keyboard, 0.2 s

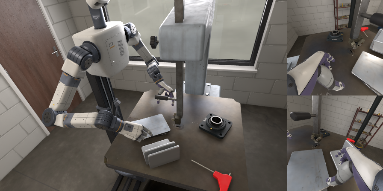R -93 651 561, 29 90 33, 91 -14 -40, 53, tips 15 0 124, 15 93 125, 6 44 74, -10 40 66, -21 39 60. L 51 672 815, -21 86 -47, -95 -6 31, 53, tips 15 0 124, 15 -93 125, 6 -44 74, -10 -40 66, -22 -39 60. Base. Camera 731, -8 59 80, 99 13 0

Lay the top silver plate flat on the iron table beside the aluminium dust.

R> a26 f11 w9 i6 j2 L> a25 s26 k2 e3 l1
